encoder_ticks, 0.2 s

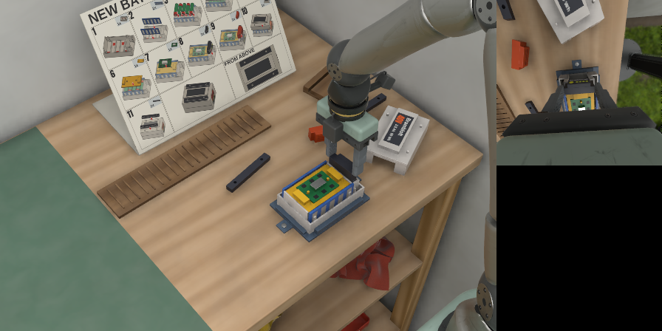R joints 31 30 21 116 -17 42 -89, 464 -109 82, -8 0 -100, -100 -1 8, 59. Torso joints 525. Base. Camera -104 582 1065, 51 -41 -75, -63 -78 0
2404,2386,2290,3363,1853,2530,1031,59,525,0,0,2048

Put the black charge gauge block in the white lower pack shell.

2408,2384,2291,3370,1854,2517,1030,55,525,0,0,2048
